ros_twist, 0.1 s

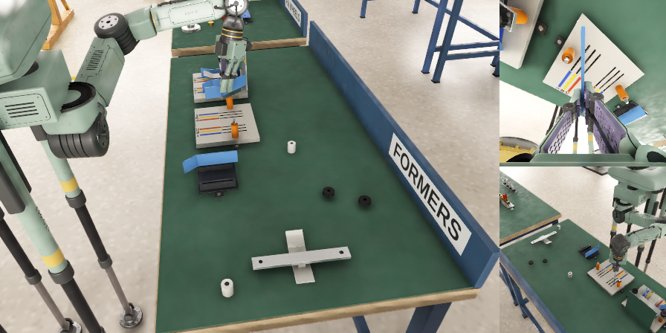R 616 259 128, -24 -15 -96, 53 -85 0, 3. Base. Camera 479 -838 687, 14 77 -63, 98 -21 -4

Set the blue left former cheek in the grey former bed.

twist: {linear: {x: -0.023, y: 0.011, z: -0.025}, angular: {x: -0.01, y: 0.00, z: -1.18}}
gripper: {position: 0.000}
cmd_vel: {linear: {x: 0.000, y: 0.000}, angular: {z: 0.00}}
